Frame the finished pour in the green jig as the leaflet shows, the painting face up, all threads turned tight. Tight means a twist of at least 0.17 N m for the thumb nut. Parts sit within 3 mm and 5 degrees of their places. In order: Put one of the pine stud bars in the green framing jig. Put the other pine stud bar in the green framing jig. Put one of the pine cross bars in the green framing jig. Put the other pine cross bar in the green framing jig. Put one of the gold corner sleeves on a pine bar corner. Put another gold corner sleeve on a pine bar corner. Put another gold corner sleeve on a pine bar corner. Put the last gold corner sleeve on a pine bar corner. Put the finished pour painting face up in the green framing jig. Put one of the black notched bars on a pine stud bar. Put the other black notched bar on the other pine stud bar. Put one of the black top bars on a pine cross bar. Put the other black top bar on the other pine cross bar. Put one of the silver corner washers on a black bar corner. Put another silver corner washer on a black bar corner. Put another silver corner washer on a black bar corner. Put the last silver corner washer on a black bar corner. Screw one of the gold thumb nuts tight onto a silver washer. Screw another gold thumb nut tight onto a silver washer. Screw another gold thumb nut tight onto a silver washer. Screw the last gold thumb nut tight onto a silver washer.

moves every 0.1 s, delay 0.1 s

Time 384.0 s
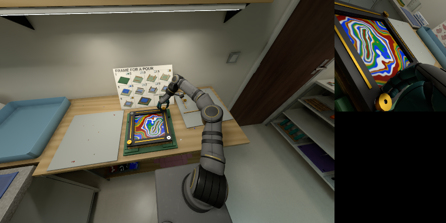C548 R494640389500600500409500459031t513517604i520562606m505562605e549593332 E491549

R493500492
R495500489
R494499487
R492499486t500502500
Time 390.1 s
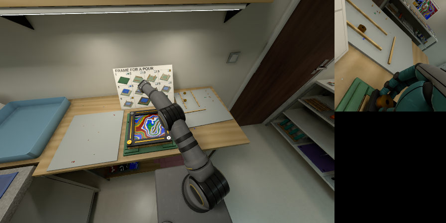C549 R494641390500600500600500492015t508526603i521551605m506556605e504579321 E491549

Rt514521492i497489496
R500499497
R500499497500501500500t508511497i498494498m500493498
R500499497500502500500t499500500i499500500m500499500
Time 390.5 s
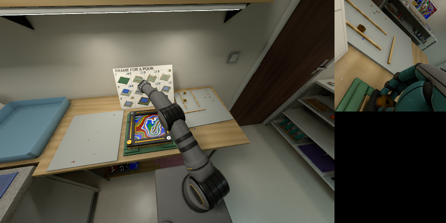C549 R494641390500600500600500492015t509525604i521551605m504555605e504580321 E491549

R501499498500503500500t499499500i500501500m500501500
Rt500498500i499501500m500501500
Rt501498500i499501500m500502500
Rt500497500i499501499m500503500
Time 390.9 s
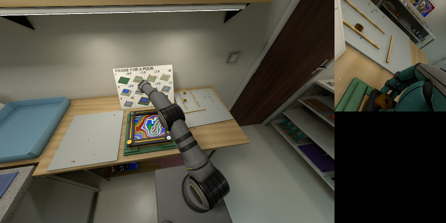C548 R494641389500600500599500489020t508523604i521555606m505557605e504580321 E491549

R500492499500499501500t502492500i500509499m500509500
R501478498500498501500t503492500i499511499m501507499
R502467493500497500500t503494501m501504500
R504463484t503497500i499504500
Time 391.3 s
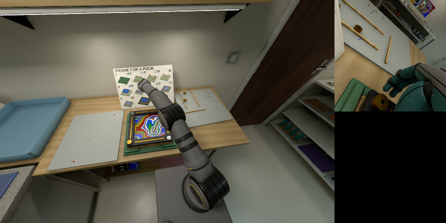C548 R494636389500600500600500490036t511516604i520564605m505564605e504577320 E491549

R504470481i500500501
R503481485t501500500
hold
R501497498i500499500
